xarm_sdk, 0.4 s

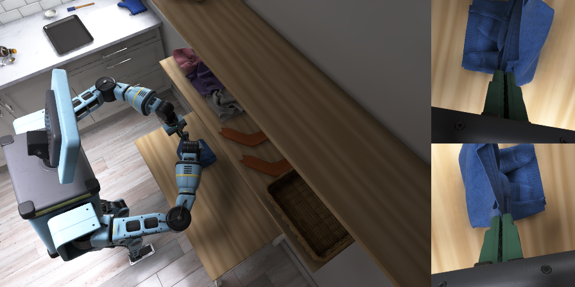R 571 -64 972, 18 32 -93, 98 1 19, 2. L 572 58 970, 18 -29 -94, -98 0 -19, 2. Base. Camera 322 -699 2236, 26 43 -87, 85 -53 -1
right.set_servo_cartesian([571.0, -64.2, 972.0, 168.3, -18.2, 94.1])
right.set_gripper_position(14)
left.set_servo_cartesian([571.7, 58.4, 970.5, -168.4, -16.8, -93.3])
left.set_gripper_position(17)
base.move(0.0, 0.0, 0.0)

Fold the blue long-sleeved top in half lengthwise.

right.set_servo_cartesian([611.4, -63.7, 959.0, 154.0, -16.6, 98.4])
right.set_gripper_position(0)
left.set_servo_cartesian([611.7, 58.8, 956.9, -153.6, -15.5, -97.5])
left.set_gripper_position(15)
base.move(-0.1, 0.0, 0.0)
